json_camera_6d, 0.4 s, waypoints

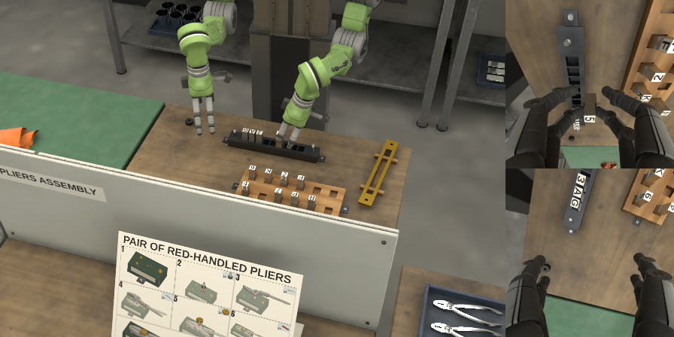R -138 -159 1804, 7 72 69, 6 69 -73, 126, tips 18 -74 147, 18 74 147, -18 74 147, -18 -74 147. L 99 -92 1815, -25 62 74, -30 68 -67, 34, tips 18 25 146, 18 -25 146, -18 -13 148, -18 14 148. Base. Camera 1330, -3 -70 -71
{"right": {"position": [-0.138, -0.159, 1.804], "rotation": [0.996, -0.092, -0.003, 0.062, 0.686, -0.725], "gripper": 0.126, "thumb": [0.018, -0.074, 0.147], "index": [0.018, 0.074, 0.147], "middle": [-0.018, 0.074, 0.147], "ring": [-0.018, -0.074, 0.147]}, "left": {"position": [0.099, -0.092, 1.815], "rotation": [0.921, 0.390, -0.017, -0.301, 0.681, -0.667], "gripper": 0.034, "thumb": [0.018, 0.025, 0.146], "index": [0.018, -0.025, 0.146], "middle": [-0.018, -0.013, 0.148], "ring": [-0.018, 0.014, 0.148]}, "base": [0.000, 0.000, 0.000]}

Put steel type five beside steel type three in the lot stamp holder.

{"right": {"position": [-0.138, -0.159, 1.804], "rotation": [0.996, -0.092, -0.002, 0.062, 0.685, -0.726], "gripper": 0.126, "thumb": [0.018, -0.074, 0.147], "index": [0.018, 0.074, 0.147], "middle": [-0.018, 0.074, 0.147], "ring": [-0.018, -0.074, 0.147]}, "left": {"position": [0.061, -0.119, 1.851], "rotation": [0.918, 0.396, -0.009, -0.302, 0.684, -0.663], "gripper": 0.034, "thumb": [0.018, 0.025, 0.146], "index": [0.018, -0.025, 0.147], "middle": [-0.018, 0.004, 0.140], "ring": [-0.018, -0.003, 0.140]}, "base": [0.000, 0.000, 0.000]}
